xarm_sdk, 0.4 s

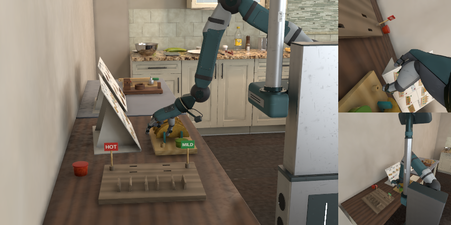R 214 535 95, 41 25 -88, -19 96 19, 45, tips 15 5 124, 15 88 126, 6 43 74. Base. Camera -1429 691 597, 96 -12 -25, -12 -99 -1
arm.set_servo_cartesian([213.6, 535.4, 94.7, 167.9, 26.4, -174.3])
arm.set_gripper_position(401)
arm.move_thumb(15.1, 5.2, 124.3)
arm.move_index(15.0, 88.0, 125.5)
arm.move_middle(6.2, 43.1, 73.8)
base.move(0.0, 0.0, 0.0)

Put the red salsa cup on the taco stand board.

arm.set_servo_cartesian([182.8, 616.6, 98.7, 164.0, 12.0, -182.9])
arm.set_gripper_position(404)
arm.move_thumb(15.2, 4.9, 124.3)
arm.move_index(15.1, 88.3, 125.5)
arm.move_middle(6.2, 43.1, 73.5)
base.move(-0.1, 0.0, 0.0)
